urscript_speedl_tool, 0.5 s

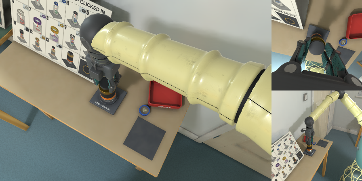R -53 583 292, 1 100 0, 88 -1 -47, 45. Camera 1460, 7 91 41, 100 -8 0

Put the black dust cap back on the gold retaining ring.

speedl(in_tool([-0.001, 0.000, 0.023, 0.00, 0.00, 0.00]), a=5)
rq_move(176)
